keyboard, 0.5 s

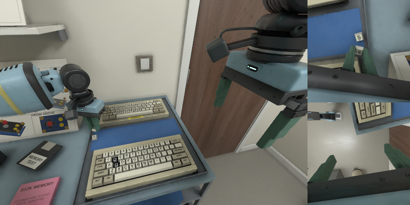R 175 170 190, 0 100 -1, -22 1 97, 110. L -236 355 343, 0 100 0, -99 0 16, 17. Camera 401, 0 57 82, 100 0 0

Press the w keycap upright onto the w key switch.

L> d66 r14 s75 e40 x7
